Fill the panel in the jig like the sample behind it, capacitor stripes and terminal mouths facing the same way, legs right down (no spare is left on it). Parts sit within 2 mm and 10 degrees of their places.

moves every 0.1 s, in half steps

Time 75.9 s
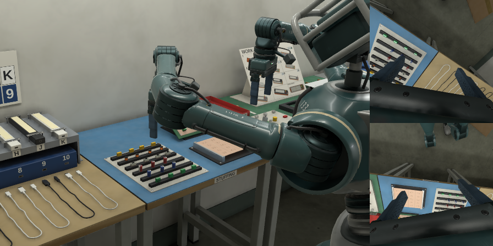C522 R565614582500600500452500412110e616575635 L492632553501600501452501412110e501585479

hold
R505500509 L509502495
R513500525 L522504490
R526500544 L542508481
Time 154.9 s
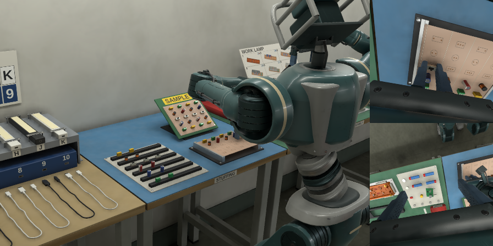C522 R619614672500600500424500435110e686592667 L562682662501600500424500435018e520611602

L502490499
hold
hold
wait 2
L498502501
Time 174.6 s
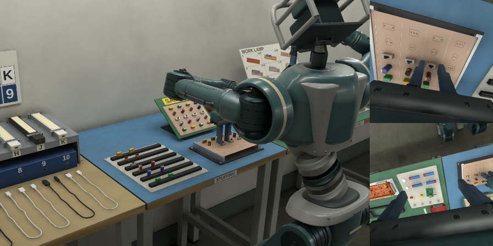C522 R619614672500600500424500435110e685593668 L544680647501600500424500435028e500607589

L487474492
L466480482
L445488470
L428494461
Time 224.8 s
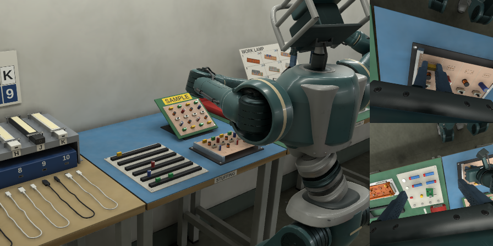C522 R619614672500600500424500435110e685593667 L571681651500600500424500435017e518608601

L500506500500500500494
L500512500
L500510500
L500506500
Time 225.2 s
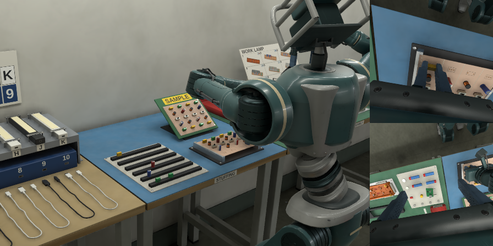C522 R619614672500600500424500435110e685593667 L571683651500600500424500435017e519609601

hold
hold
L500502500500500500510
L500502500500500500509
hold
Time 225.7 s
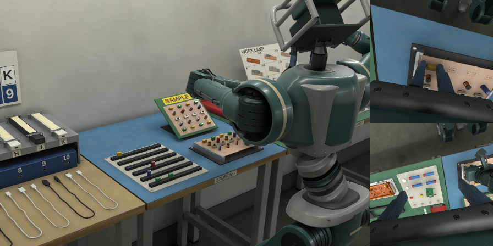C522 R619614672500600500424500435110e685593667 L571683651500600500424500435026e519609601

hold
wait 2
L500488500
L499476498
L494472496
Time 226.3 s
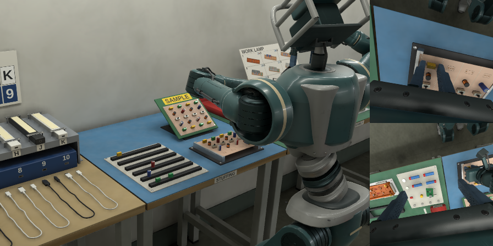C522 R619614672500600500424500435110e685593667 L571681651500600500424500435026e518608601

L488476489500500500497
L473482476
L454488459
L438494447e436480456
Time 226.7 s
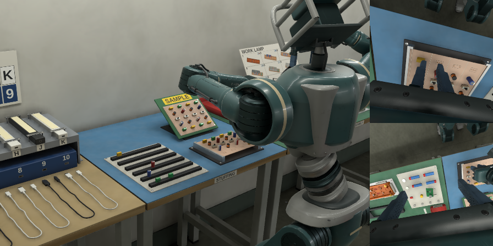C522 R619614672500600500424500435110e685593667 L565676646500600500424500435023e511604597

L430498439
L429498436
L427500436
L427502436
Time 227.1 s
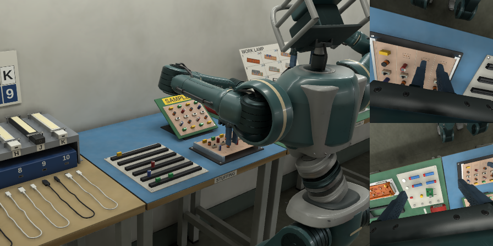C522 R619614672500600500424500435110e685593667 L549676631501600500424501435023e495601583

L430500437
L428500438
L427500436
L427500436e459490412
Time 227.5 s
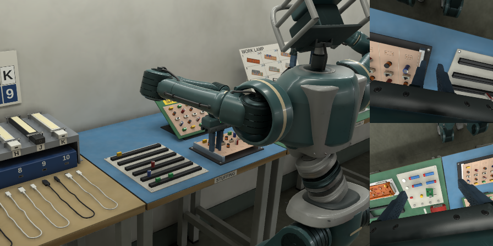C522 R619614672500600500424500435110e685593667 L533676617501600500424501435023e483600565

L427500436e468490412
L429502436e473496408
L429502436
L427500436
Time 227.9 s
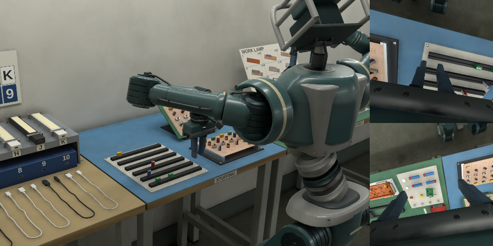C522 R619614672500600500424500435110e685592667 L517676603501600501424501435023e477599544

L427500436
L429500436
L429500436
L427504436
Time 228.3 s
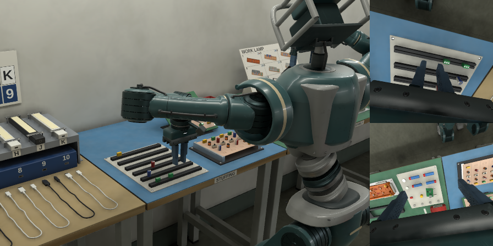C522 R619614672500600500424500435110e685592667 L501676588501600501424501435023e476601520

L430508437
L441514446
L453518457
L470518474
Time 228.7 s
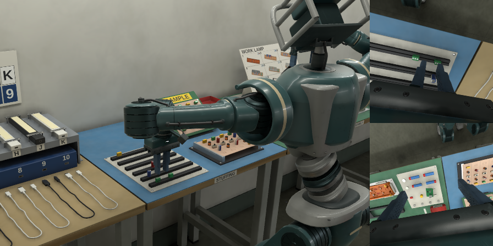C522 R619614672500600500424500435110e685592667 L488679576501600501424501435023e480605504

L483514487
L494508494
hold
hold
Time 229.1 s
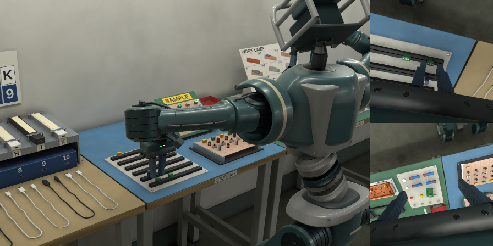C522 R619614672500600500424500435110e685592667 L486681574500600500424501435023e481605503

L501500502
L501502502
L502510499
L502518499e498498507
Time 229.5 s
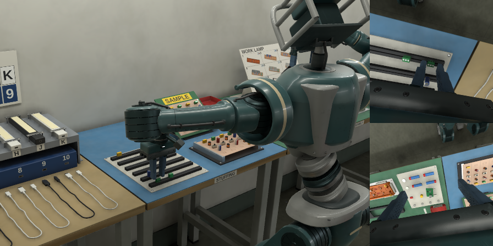C522 R619614672500600500424500435110e685592667 L486683574500600500424500435023e481605503

L503520501e497498510
L501516502500500500497e498502505
L500510500e499500504
L500506500
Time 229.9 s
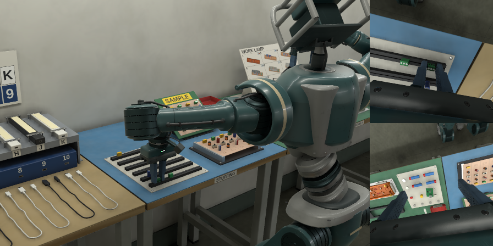C522 R619614672500600500424500435110e685593667 L487686575500600500424500435020e480605504

L500502500500500500497
hold
L500500500500500500497
hold
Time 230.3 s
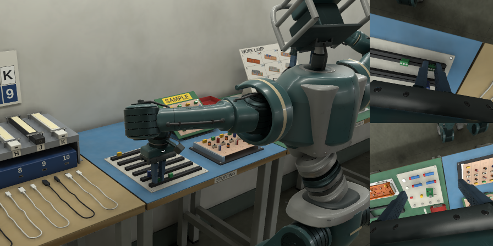C522 R619614672500600500424500435110e685593667 L487686575500600500424500435015e480605505

L500500500500500500497
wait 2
L500490500
L500478500
L503464503
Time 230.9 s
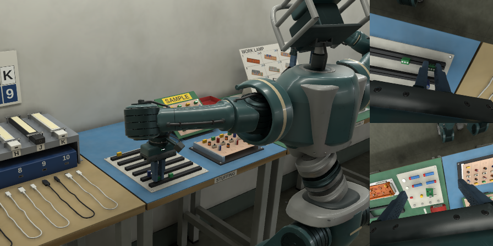C522 R619614672500600500424500435110e685593667 L487683575500600500424500435014e481605504

L512454511
L530460526
L547476543
L561488555
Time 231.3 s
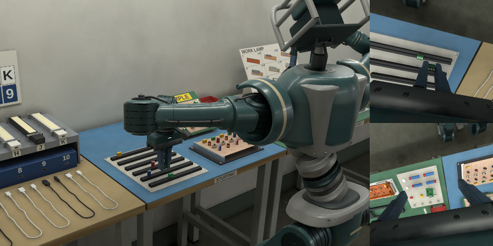C522 R619614672500600500424500435110e685593667 L493675580500600500424500435014e479602509

L568496563
L573500566e485482598
L573500566e494482606
L571500566
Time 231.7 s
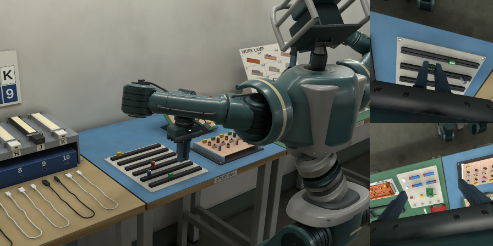C522 R619614672500600500424500435110e685593667 L508675595500600499424500435014e476599531

L571500566502500499500
L573500566
L573500564
L573500564
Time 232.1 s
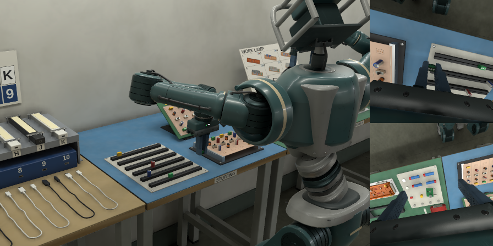C522 R619614672500600500424500435110e685593667 L525675609500600500424500435014e479599554

L573500566e537500595
L571500566e544496591
L571500564
L573498564
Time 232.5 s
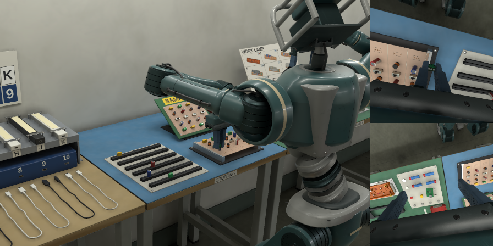C522 R619614672500600500424500435110e685593667 L541675624500600499424500435014e489599575

L573500566
L573504564
L570506563
L556514551
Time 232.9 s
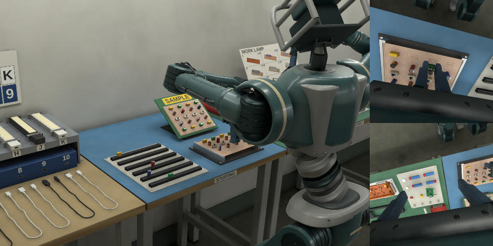C522 R619614672500600500424500435110e685593667 L557676638500600499424500435014e503602591

L538520536
L520522521
L509520508
L501514502
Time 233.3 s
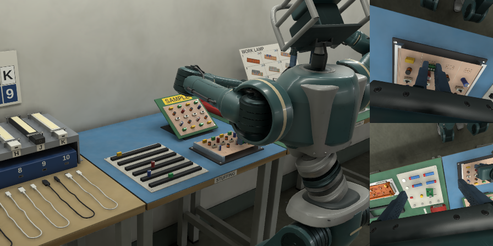C522 R619614672500600500424500435110e685593667 L562680644500600500424500435014e509605596

L501506502
L500502500
hold
hold
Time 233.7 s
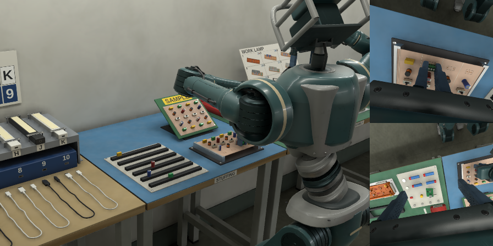C522 R619614672500600500424500435110e685593667 L562681644500600500424500435014e509606596

hold
L501506502500500500495
L501512502
L500510500
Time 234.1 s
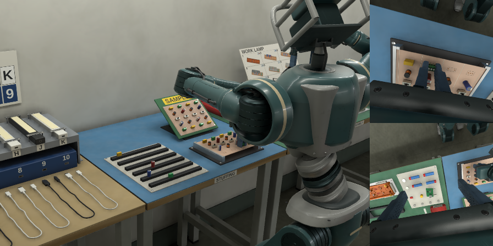C522 R619614672500600500424500435110e685593667 L562683644500600500424500435014e509607596

L499506498
L499502498500500500504
hold
L500502500
hold
L500502500500500500510
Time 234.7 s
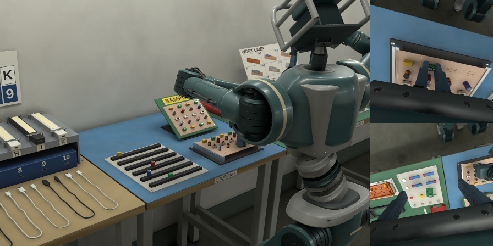C522 R619614672500600500424500435110e685593667 L562683644500600500424500435014e509607596

L500502500500500500509
hold
hold
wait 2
L500488500
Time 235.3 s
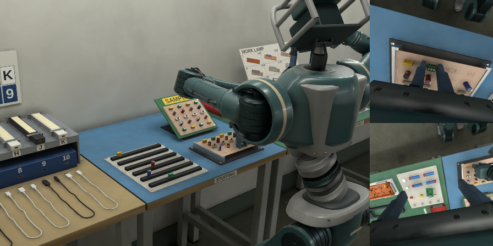C522 R619614672500600500424500435110e685593667 L562683644500600500424500435023e509607596

L500476500
L494472500
L484474497500500500504
L461482492
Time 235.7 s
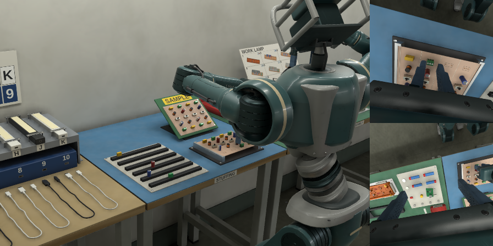C522 R619614672500600500424500435110e685593667 L561678643500600500424500435027e507604594

L439490487
L418494484
L407498481
L404500480e450492445
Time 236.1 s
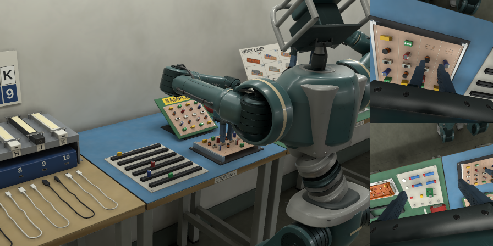C522 R619614672500600500424500435110e685593667 L544676640500600500424501435027e496602585

L404500480e456490447
L403498483
L403500483
L402500481
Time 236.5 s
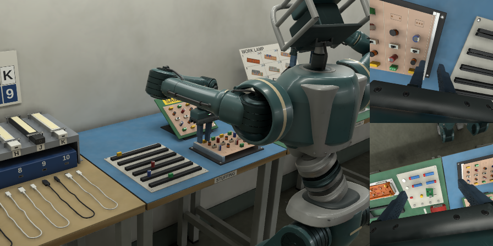C522 R619614672500600500424500435110e685593667 L522676636500600500424501435027e487601572

L404500480
L404500480
L402500481
L404500480
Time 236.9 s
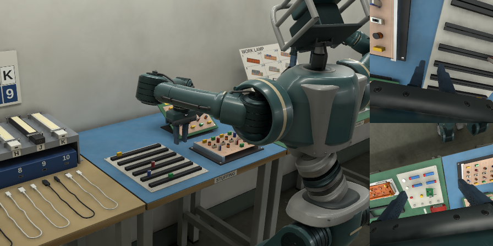C522 R619614672500600500424500435110e685593667 L500676631500600500424501435027e481602561

L405500482
L405500482500500500500
L404500480
L402500481e494500483
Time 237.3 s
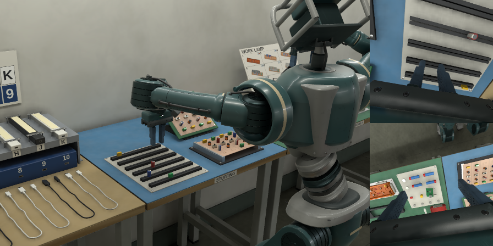C522 R619614672500600500424500435110e685593667 L479676627501600501424501435027e479604554

L405500482
L405502482500500500500
L407508481
L421514485
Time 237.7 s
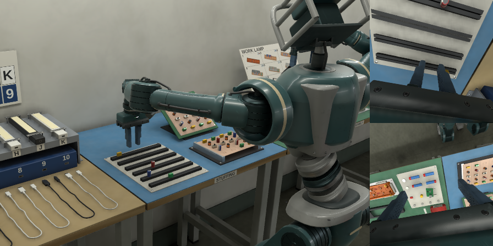C522 R619614672500600500424500435110e685592667 L458677622501600500424501435027e478605552

L437518490
L461518492
L480514496
L491508499
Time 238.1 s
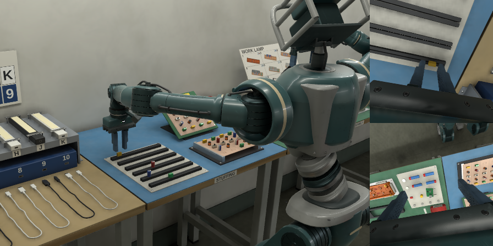C522 R619614672500600500424500435110e685592667 L448680620501600500424501435027e479609554

hold
hold
hold
hold
L498512501
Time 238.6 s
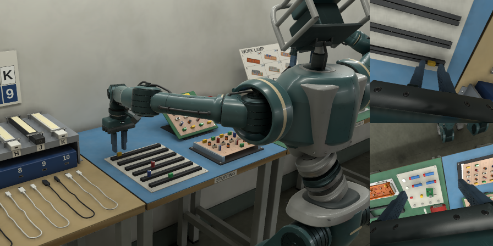C522 R619614672500600500424500435110e685592667 L448681620500600500424501435027e479609554

L496522501
L498522501
L500516500500500500497
L500512500
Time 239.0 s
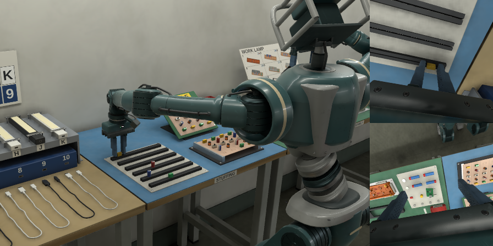C522 R619614672500600500424500435110e685592667 L447685620500600500424501435024e479611555

L500506500500500500497
L500502500500500500497
L500500500500500500497
L500500500500500500497
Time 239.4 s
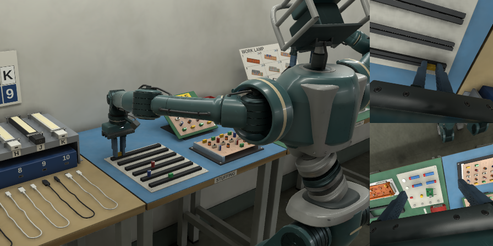C522 R619614672500600500424500435110e685592667 L447686620500600500424500435018e479611556

L500500500500500500497
L500500500500500500497
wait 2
L500490500
L502478499
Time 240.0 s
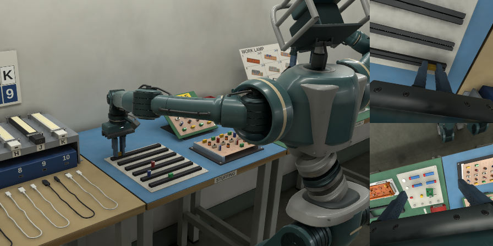C522 R619614672500600500424500435110e685592667 L447685620500600500424500435017e479611555

L506462500
L513452502
L538460506
L562474508
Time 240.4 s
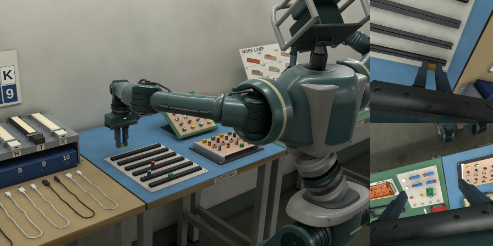C522 R619614672500600500424500435110e685592667 L452676621500600501424501435017e478606553

L582488512e498480488
L596496514e500480494
L600498514500500500500
L602500514
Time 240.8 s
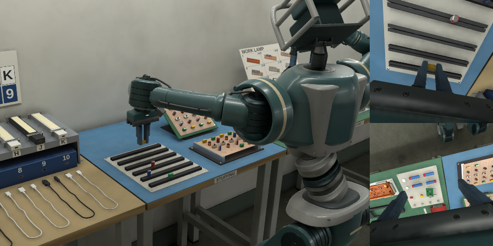C522 R619614672500600500424500435110e685592667 L472674624500600501424500435017e478602551

L603502515
L603500515
L601500516
L601500516500500500500
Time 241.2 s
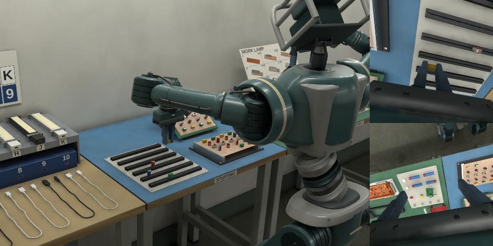C522 R619614672500600500424500435110e685592667 L495675627500600500424500435017e480602556

L603500515
L602500514e521494548
L602502514e523494549
L602500514e530494555
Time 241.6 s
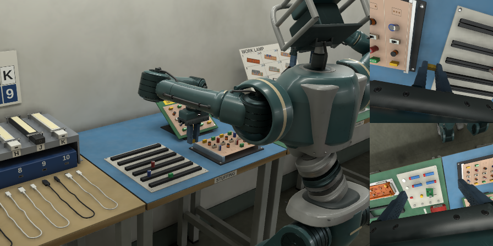C522 R619614672500600500424500435110e685592667 L518675631500600500424500435017e484600567

L603500515
L601500516
L600504514
L598508513
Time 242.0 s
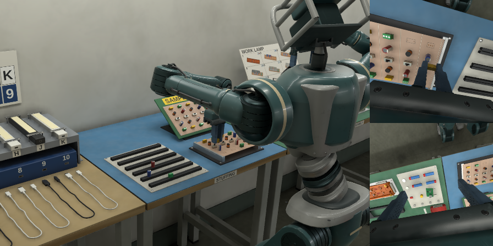C522 R619614672500600500424500435110e685593667 L540675634500600500424500435017e493600580

L578514511
L554520509
L529522505
L513520502
